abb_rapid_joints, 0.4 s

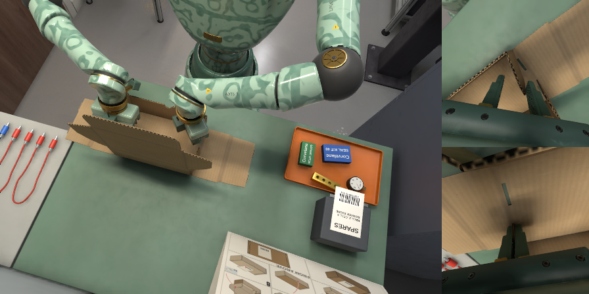R joints 66 36 -77 103 75 -96 91, 520 -146 797, 31 2 -95, -8 100 0, 2. L joints 104 16 -116 99 111 -76 58, 453 49 832, 0 -1 -100, 71 70 0, 40. Torso joints 279. Base. Camera 741 188 1591, -34 -6 -94, -33 94 6
T_ROB_R: MoveAbsJ [66.4,35.6,-77.0,103.2,75.4,-95.9,90.9], vmax, fine, tool0;
T_ROB_R: g_MoveTo 2.2;
T_ROB_L: MoveAbsJ [103.5,16.1,-116.3,98.9,110.7,-75.6,57.7], vmax, fine, tool0;
T_ROB_L: g_MoveTo 40.1;
Set_torso [279.1];
Set_base [0.0,0.0,0.0];

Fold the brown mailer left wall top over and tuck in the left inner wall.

T_ROB_R: MoveAbsJ [65.7,35.2,-77.4,102.0,74.8,-95.0,90.3], vmax, fine, tool0;
T_ROB_R: g_MoveTo 0.4;
T_ROB_L: MoveAbsJ [110.4,23.4,-117.6,104.8,114.9,-76.1,70.2], vmax, fine, tool0;
Set_base [-0.1,0.0,0.0];
